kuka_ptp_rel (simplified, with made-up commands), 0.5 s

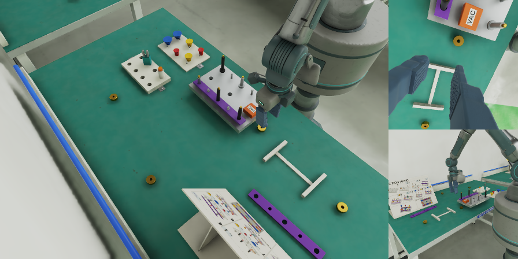R joints -14 36 109 3 44 -79, 495 126 983, -16 -1 -99, -99 -2 16, 37. Torso joints 281. Base. Camera 962 379 1652, -31 -45 -84, -79 61 -3

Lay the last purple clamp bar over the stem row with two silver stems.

SET_base({forward -3.8, left 26.6, turn_left 0.00})
